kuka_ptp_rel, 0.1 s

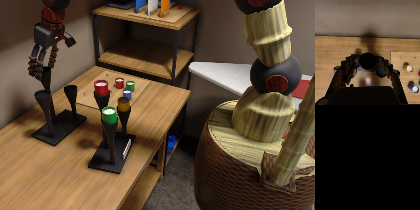R joints -3 25 23 75 0 34 2, 797 35 272, 37 1 -93, 2 -100 0, 74. Torso joints 258. Base. Camera 141 703 728, 25 -78 -57, -94 -34 5

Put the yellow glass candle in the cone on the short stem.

PTP_REL {A1 0.03, A2 -0.26, A3 -0.05, A4 0.12, A5 0.02, A6 0.19, A7 -0.05}
